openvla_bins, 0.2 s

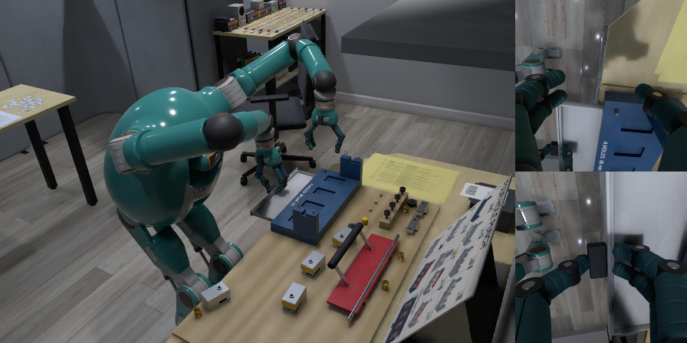R 51 52 1490, 18 87 45, 82 13 -56, 21, tips 0 -19 144, 12 19 146, -12 19 146. L 231 -85 1565, 7 86 51, 87 19 -45, 75, tips 0 46 145, 12 -46 146, -12 -46 146. Base. Camera 852, -7 -85 -52

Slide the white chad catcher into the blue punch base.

136 131 122 128 128 128 13 128 128 128 128 128 128 128 128 128 128 128 128 128 128 128 152 128 128 128 128 128 128 128 128 128 128 128 128
